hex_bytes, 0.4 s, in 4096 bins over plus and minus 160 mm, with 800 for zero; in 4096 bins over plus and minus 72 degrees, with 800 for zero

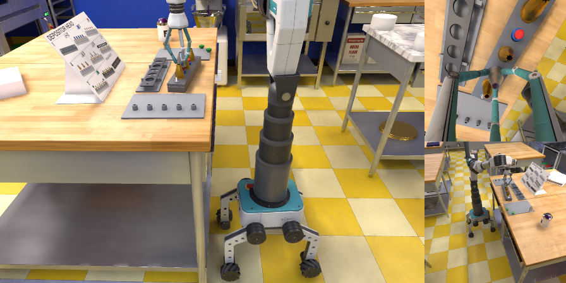R -145 447 1288, 0 100 0, 98 0 -20, 30, tips 0 -21 199, 19 11 199, -19 11 199. Base. Camera 1438, -1 56 83, 100 2 0

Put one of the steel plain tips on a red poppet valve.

7F88368F9800800800E9F800800800800800800800800800800800800
